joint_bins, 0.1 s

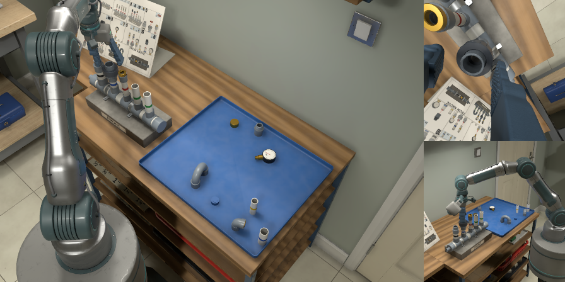R joints -44 33 76 0 71 6, 482 430 240, 0 0 -100, -61 79 0, 65. Torso joints 96. Base. Camera -138 -607 1209, 48 40 -78, 65 -76 1

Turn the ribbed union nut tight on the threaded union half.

129 125 133 129 127 83 185 128 128 128 128
